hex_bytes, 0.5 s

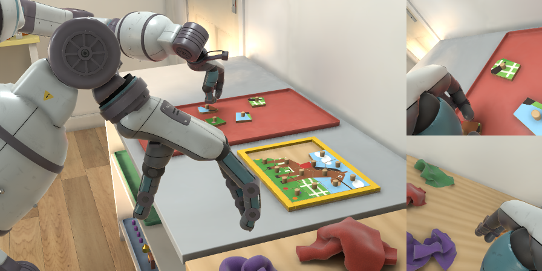R -30 391 636, 0 100 0, 99 0 -12, 119, tips 21 -14 152, 30 130 154, 6 130 155. L 9 602 1618, 2 100 2, -31 3 -95, 9, tips 24 -37 133, 26 -79 135, 9 -54 92. Base. Camera 654, -2 41 91, 100 4 0

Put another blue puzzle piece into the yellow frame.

80080080080080080000080080080080080080080080080064D6DC8478057F061BEC3800800800800800800800800800800800800
